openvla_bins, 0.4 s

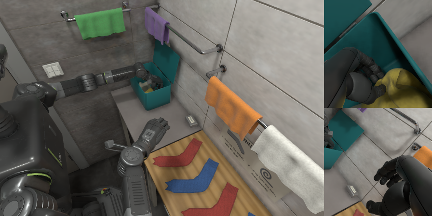R -23 96 747, 25 18 95, 36 -93 9, 41, tips 14 19 125, 21 75 126, 4 75 126, -12 76 121, -28 78 109. L -32 -115 1259, 0 69 72, -89 33 -31, 9, tips 14 -35 124, 21 -60 125, 4 -60 125, -12 -59 121, -28 -58 109. Base. Camera 1755, 0 -69 -73

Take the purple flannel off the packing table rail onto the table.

128 128 128 128 128 128 110 128 128 128 128 128 128 128 128 128 128 128 128 128 128 128 129 127 127 130 129 129 64 128 132 128 128 123 128 128 124 128 128 124 128 128 122 128 128 128 128
